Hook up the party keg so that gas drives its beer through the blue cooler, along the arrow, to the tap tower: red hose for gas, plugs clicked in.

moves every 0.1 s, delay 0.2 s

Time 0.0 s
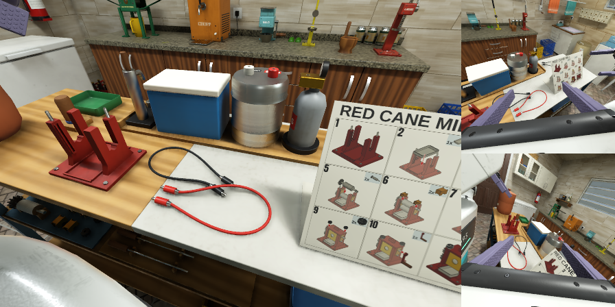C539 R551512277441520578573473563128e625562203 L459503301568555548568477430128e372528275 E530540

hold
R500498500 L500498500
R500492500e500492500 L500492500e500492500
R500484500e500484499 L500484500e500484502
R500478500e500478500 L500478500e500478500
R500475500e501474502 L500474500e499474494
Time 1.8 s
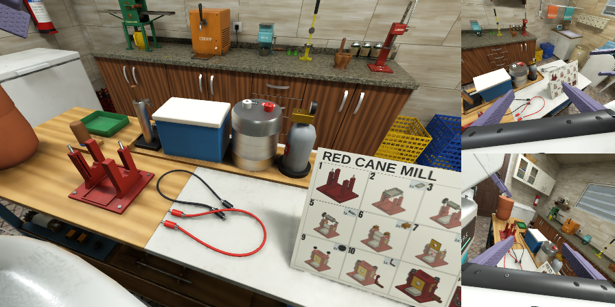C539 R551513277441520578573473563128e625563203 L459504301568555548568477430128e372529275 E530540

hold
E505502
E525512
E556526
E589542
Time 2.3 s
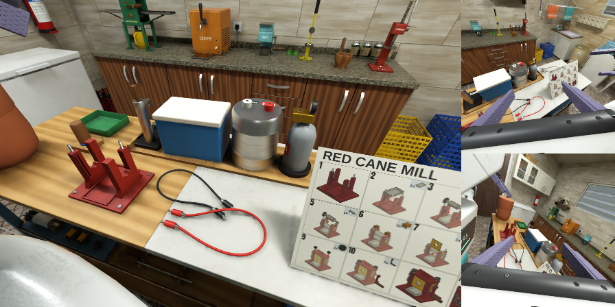C539 R552513277442520579574473562128e625562202 L460503302569555547567477429128e373528277 E531540

E614553
E625559
E620556
E599546
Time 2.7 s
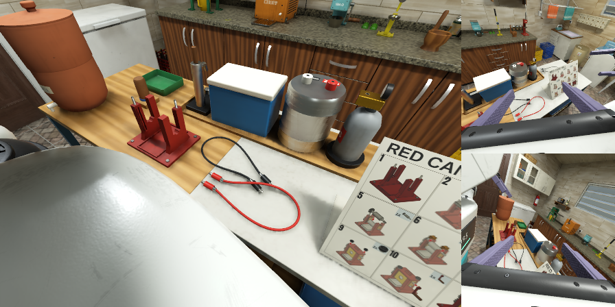C550 R566509257476520595592473529128e605559159 L490500314581555518535477409128e400525324 E553550

E566530
hold
hold
hold
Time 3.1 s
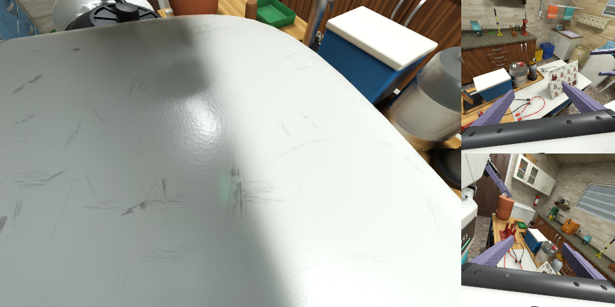C561 R570506232516520597596473490128e567556127 L524497315582555484496477403128e445522360 E576561

hold
hold
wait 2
E491498
E470494
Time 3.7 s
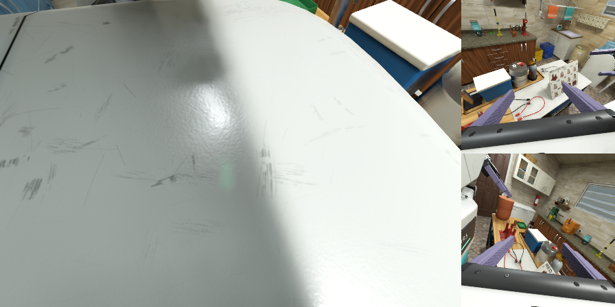C561 R570506230518520596595473488128e564556126 L526497315581555482493477403128e448522362 E578562

E440487
E409481
E382475
E361470
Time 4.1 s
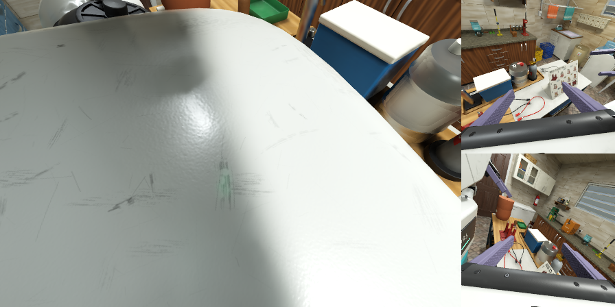C559 R569507244497520598596473508128e586556141 L508497317583555499514477404128e423523347 E566559

E349467
E345466
E351468
E366471
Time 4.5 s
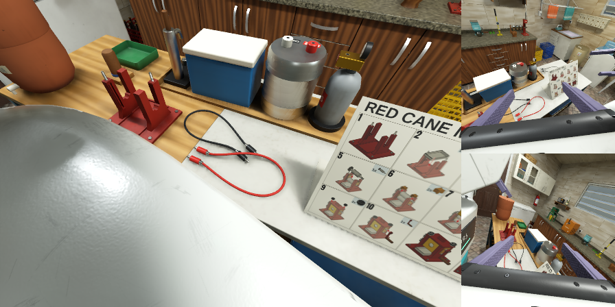C551 R551509280440520577572473564128e625559207 L458499303567555549569477431128e372525276 E529551

E390476
E420482
E453490
hold
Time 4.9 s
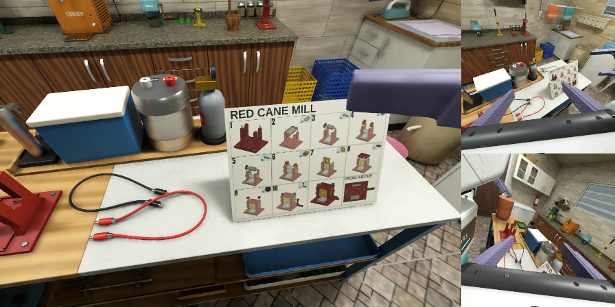C544 R520511297409520537531473591128e622561271 L429501271534555576594477475128e367527204 E499545

hold
hold
hold
hold
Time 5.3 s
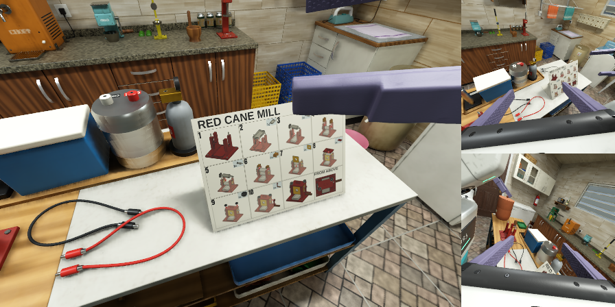C543 R515511298407520530524473593128e618561280 L426502265528555579596477482128e370527193 E495544

hold
R500499501499500500500
R500499502497501499460 L501501501500500500460
R500497503493502497460 L501502503501499501460
R500496505489503496460 L500503504501498501460
R500496507483505494500 L500504506501498501500
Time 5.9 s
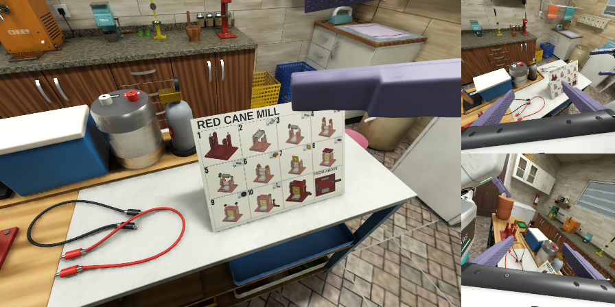C543 R515510299408524530525478594128e619557281 L427502265527555579596478482128e370527193 E495544

R499496508479507493500 L500506509500498501460
R497499507478509493500 L499508511500498502460
R496504505477509493500 L498509512500499502464
R495509504477510494460 L498509513499500501500
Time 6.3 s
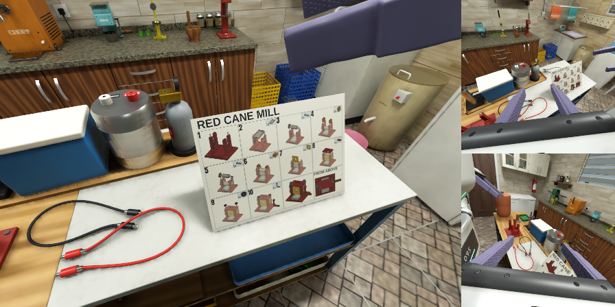C543 R515509302414542529533503594111e617542287 L426505269523555580597480486048e370527194 E495544

R494513504478511494460 L497510514498501501500
R493517502479512494460 L496512515498502502500
R492521501479513494460 L496513515498502502500
R490524500480514494460 L495514516497503502500
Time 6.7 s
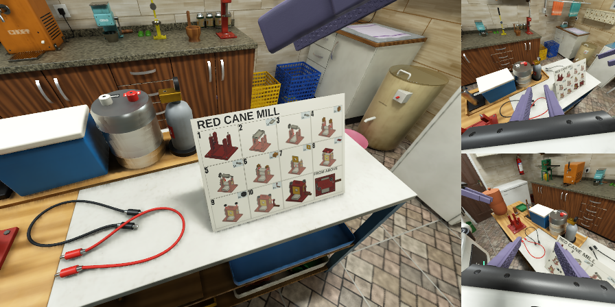C543 R512515304423559524549530582076e612532292 L425509275523557579597482485031e368529200 E495544

R489527499481514494478 L494515517497503502500
R487532498481515495500 L493516518497504501500
R486535496480516495500 L493518519496505501500
R484537496481517495500 L493519520495505502500
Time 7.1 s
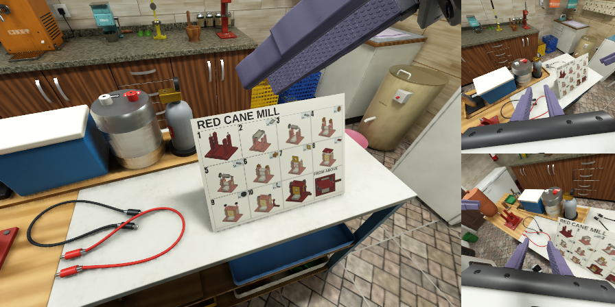C543 R507527303434573520568546557048e606529295 L422516283526562574597484480031e367531201 E495544

R483538497482517495500 L492520520495505502500
R482539496482518495500 L492520520495505502500
R481539496483519495500 L492521520495505502500
R480539497484519495500 L492522521495506501500
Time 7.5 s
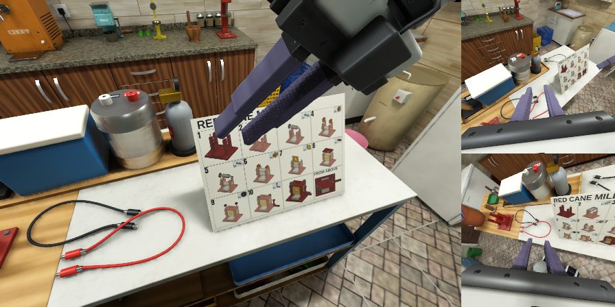C543 R499544302445583513583551522032e599529300 L419525292530568567595484473031e367531203 E495544

R480538497485519495500 L492523520495506502500
R479537498486520495500 L493524519495505502500
R479535499486521496500 L494524519495505502500
R478533499486521496500 L494524519495505502500
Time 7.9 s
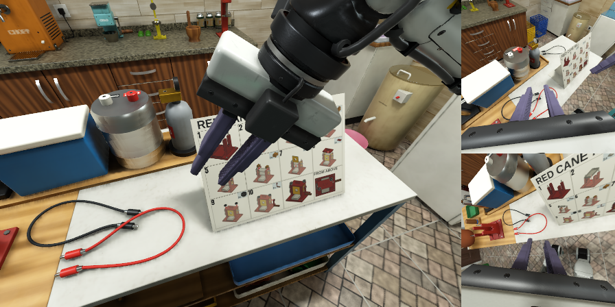C543 R490561300456589508588545484032e588531305 L416535301534574558593484466031e365532209 E495544

R478530500487520496500 L495525518495505503500
R482523501490517497500 L496521515497504502500
R487516501493513497500 L497515511498503501500
R492509500496508498500 L499508506499501501500
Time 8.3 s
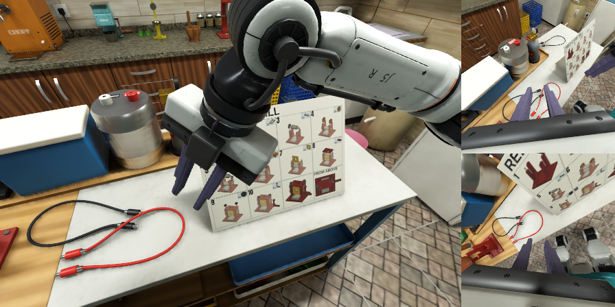C543 R481574300463593502581533451032e577534308 L413546308536579550590484460031e365534217 E495544

R496504501498504500500 L499504502
L500501500500500501500
R500500500 L500500500
R500500500500500500500
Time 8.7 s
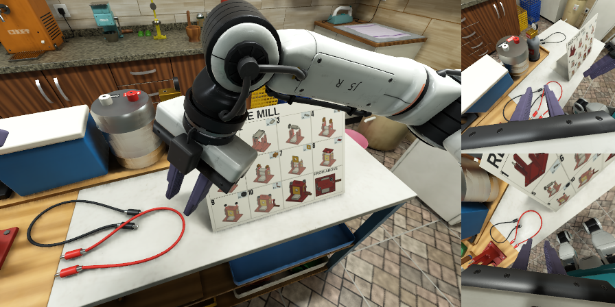C543 R479577300465594501577530443032e574535309 L413548310536580548590485459031e364535219 E495544

hold
hold
B500500503
B500500508
B500500514
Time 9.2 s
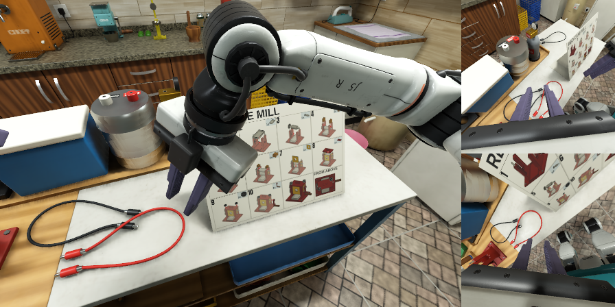C543 R479577300465594501577530443032e574535309 L413548310535580548590485459031e364535219 E495544

B500500519
B500500525
R499500500 B500500530
B500500535
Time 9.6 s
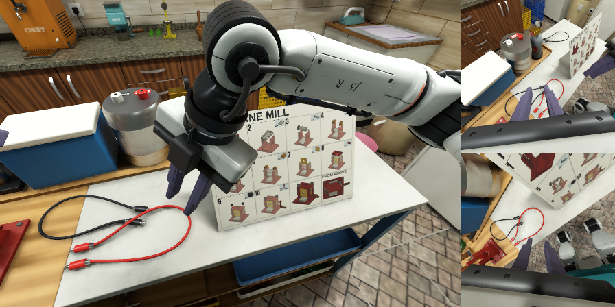C543 R479577300465593501577530443032e574535309 L413548310535580548590485459031e364535219 E495544

L499500499 B500500540
B500500545
B500500550
B500500555
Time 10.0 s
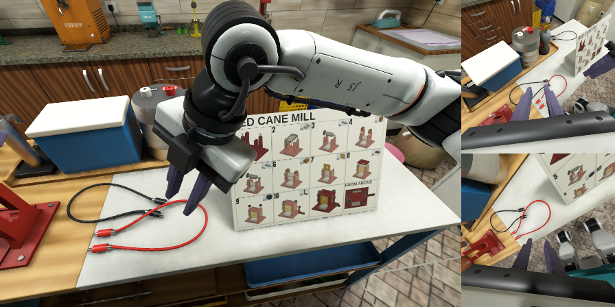C543 R479577300465594501577530443032e574535309 L413548310535580548590485459031e364535219 E495544

B500500559
R499500499 B500500562
B500500566
B500500570
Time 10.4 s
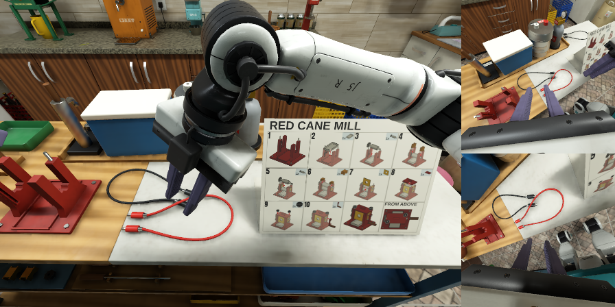C543 R479577300465594501577529443032e574535309 L413548310535580548590485459031e364535219 E495544

B500500573
B500500575
B500500577
B500500579
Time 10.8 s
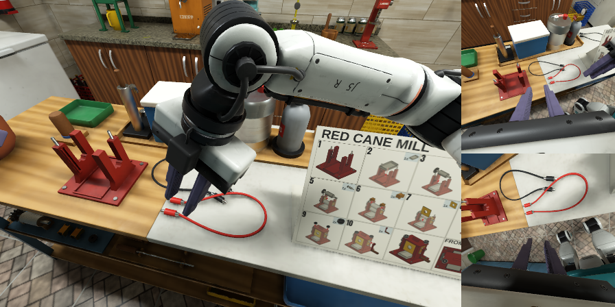C543 R478577300465594501577529443032e574535309 L413548310536580548590485459031e364535219 E495544

L499500499 B500500581
R500500500500499500500 B500500583
B500500584
B500500584
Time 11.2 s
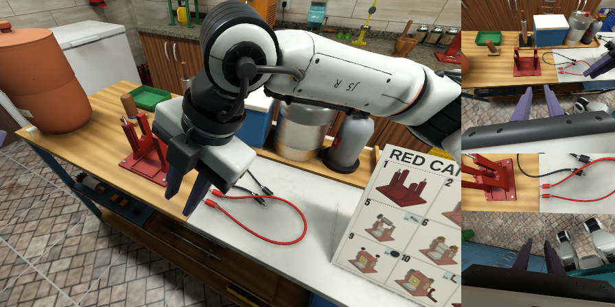C543 R478577300465594500577529444032e574535309 L412548310535580548590485459031e364534218 E495544

B500500584
B500500584
B500500584
B500500583
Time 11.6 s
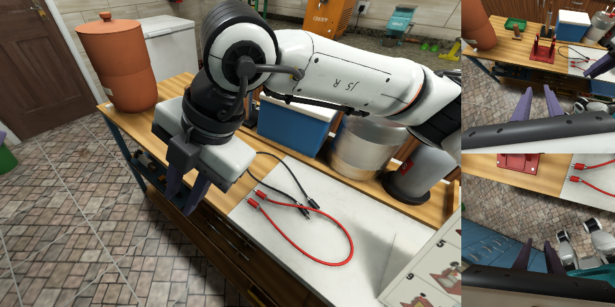C543 R478577300465594500578529444032e574535309 L412548310536580548590485459031e365534218 E495544

B500500581
B500500579
B500500577
B500500575
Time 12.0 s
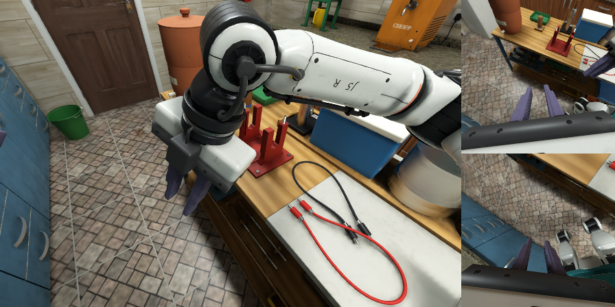C543 R478577300465594500578529444032e574535309 L412548310536580548590485459031e365534218 E495544

B500500572
B500500569
L501500501 B500500566
B500500562
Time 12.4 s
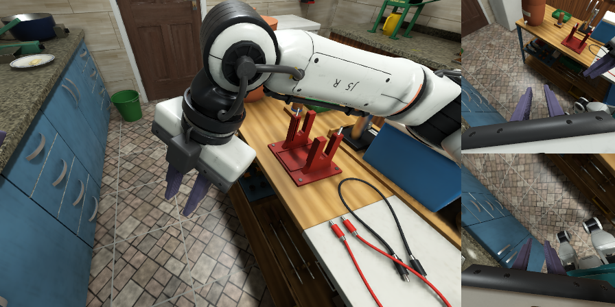C543 R478577300465594500578529444032e574535309 L412548310536580548590485459031e365534218 E495544

B500500558
B500500554
R501499500 B500500549
B500500544
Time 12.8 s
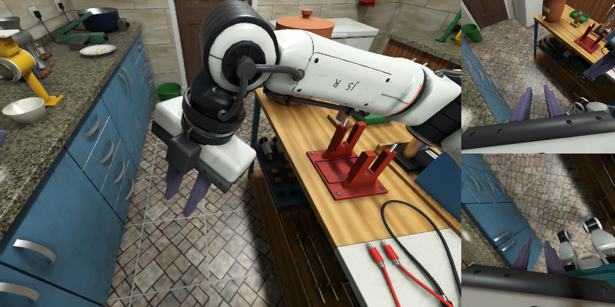C543 R478577300465594500578529444032e574535309 L413548310536580548590485459031e364535219 E495544

B500500540
B500500535
R500500500500501500500 B500500529
B500500524
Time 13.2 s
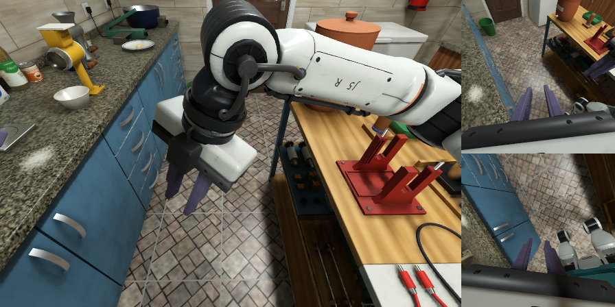C543 R479577300465594500577529444032e574535309 L413548310536580548590485459031e365535219 E495544

L501500500 B500500518
L501500501 B500500513
L501500501 B500500507
B502500501
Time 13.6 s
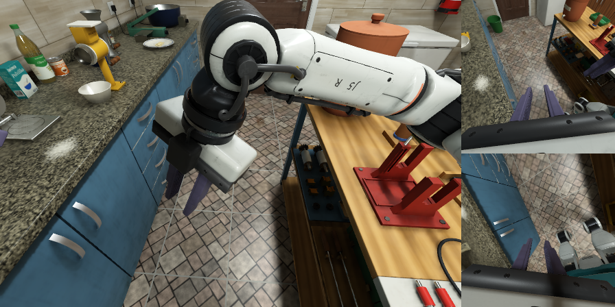C543 R479577300465594501577529443032e574535309 L413548310536580548590485459031e364535219 E495544

R501500500 B509500492
R501501501 B519500481
B531499469
L501502503 B542498460
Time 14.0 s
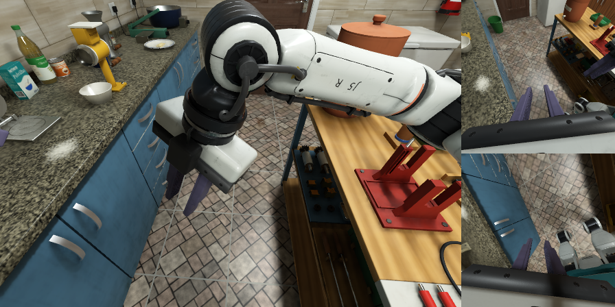C543 R479577300465594501577530443032e574535310 L413548310535580549590485459031e365535220 E495544

B551498452
B557498445
R501500501 L500500501 B561497441
B563496438
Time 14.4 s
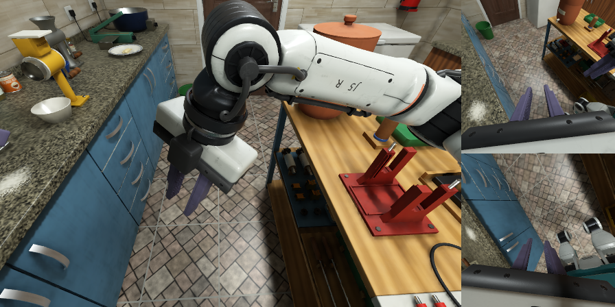C543 R479577300465594501577529443032e574535309 L413548310536580548590485459031e365535220 E495544

B564496438
B563496439
B559497443
B552497449
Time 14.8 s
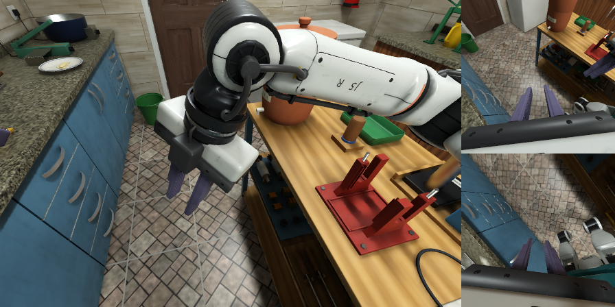C543 R479577300465594501577529443032e575535309 L413548310536580548590485459031e365535220 E495544

B544498456
B535499465
B525499476
R499500498 B514500487
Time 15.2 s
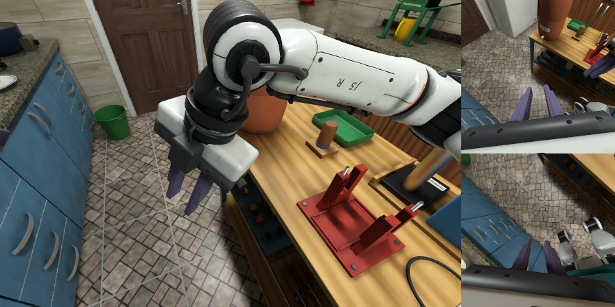C543 R479577300465594500577529443032e574535308 L413548310535580548590485459031e364535220 E495544

R499499498 L500499497 B504500494
L499499497 B499500494
B499500488
B500500479
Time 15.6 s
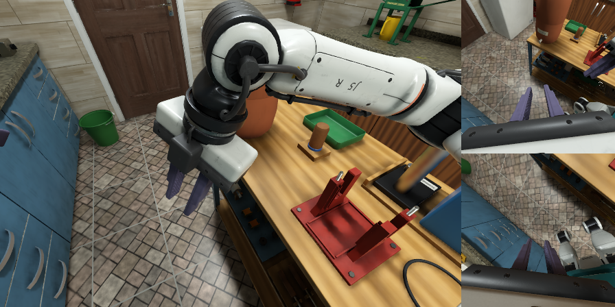C543 R479577300465594501577529443032e574535309 L413548310535580548590485459031e365535220 E495544

L501501502 B501500472
B501500465
R501500500 B501500458
B500500452
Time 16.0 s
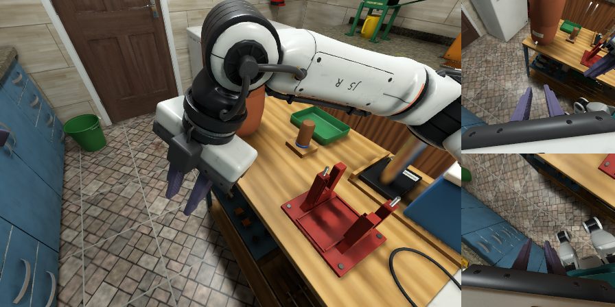C543 R479577300465594501577529443032e574535309 L413548310536580548590485459031e365535220 E495544

B500500447
B500500441
B500500436
L501500501 B500500432
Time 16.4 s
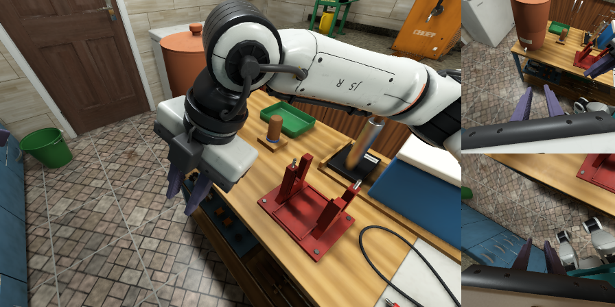C543 R479577300465594501577529443032e574535309 L413548310536580548590485459031e365535220 E495544

B500500428
B500500424
B500500422
B500500420
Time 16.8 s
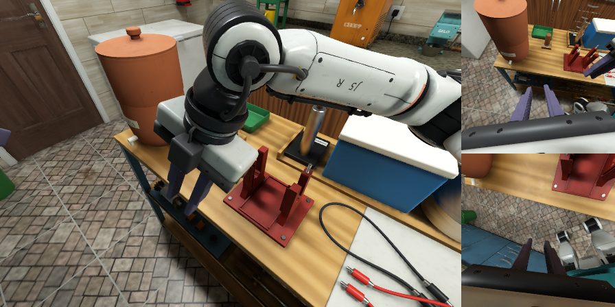C543 R479577300465594501577529443032e574535309 L413548310536580548590485459031e364535220 E495544

B500500419
B500500418
B500500418
B500500418
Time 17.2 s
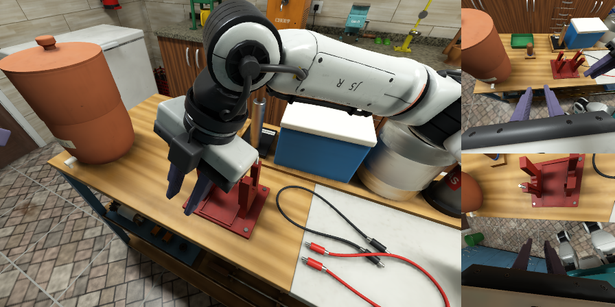C543 R479577300465594501577529443032e574535309 L413548310536580548590485459031e364535220 E495544

B500500420
B500500422
B500500425
B500500428
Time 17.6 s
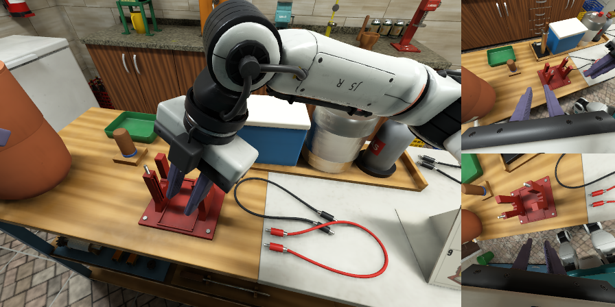C543 R479577300465594501577529443032e574535309 L413548310536580548590485459031e364535220 E495544

B500500431
B500500436
B500500441
B500500446
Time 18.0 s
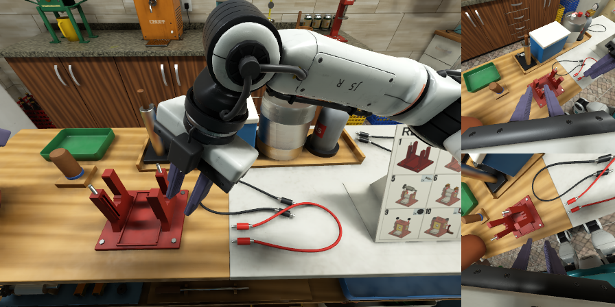C543 R479577300465594501577529443032e574535309 L413548310536580548590485459031e364535220 E495544

B500500452
B500500458
B500500465
L499500499 B500500472
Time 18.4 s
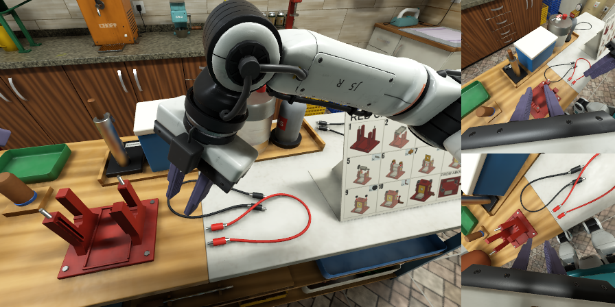C543 R479577300465594501577529443032e574535309 L413548310535580548590485459031e364535220 E495544

B500500479
B500500486
R499500500 B500500493
L499500500
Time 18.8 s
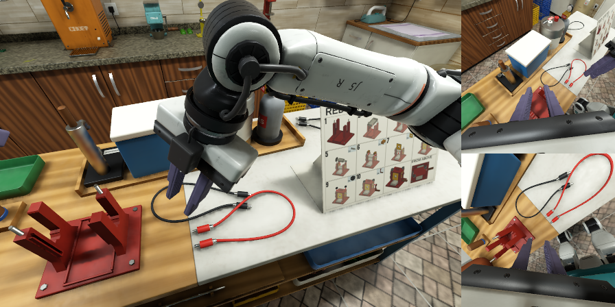C543 R479577300465594501577529443032e574535309 L413548310535580548590485459031e364535219 E495544

hold
hold
hold
R501502500500501500500
